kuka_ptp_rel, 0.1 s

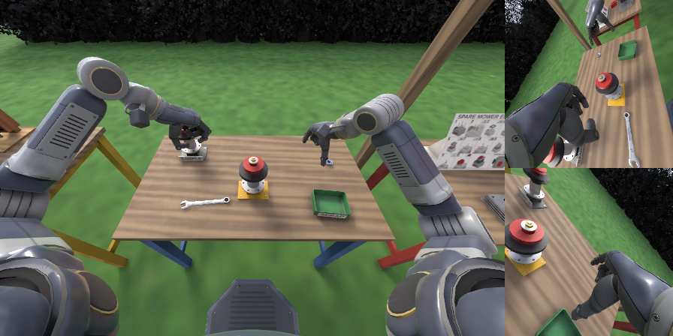R joints 51 67 -60 102 58 -86 16, 528 -209 1067, 1 0 -100, 94 34 1, 70, tips 15 -11 123, 16 104 124, 6 43 74, -10 40 66, -22 39 60. L joints 53 83 -60 96 96 -85 -15, 482 172 1133, -1 1 -100, -53 85 1, 13, tips 17 -26 106, 18 -66 108, 6 -43 74, -10 -40 66, -21 -39 59. Torso joints 617. Base. Head 0 50. Camera 111 1 1474, 64 0 -77, 0 -100 0

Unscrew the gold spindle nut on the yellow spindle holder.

R: PTP_REL {A1 -0.13, A2 0.30, A3 0.24, A4 -0.21, A5 0.41, A6 -0.11, A7 -0.28}
R: GRIP(70.2)
L: PTP_REL {A1 -3.48, A2 0.00, A3 -0.99, A4 -2.66, A5 0.69, A6 0.73, A7 -3.27}
L: GRIP(10.9)
SET_torso({t1 -1.9})
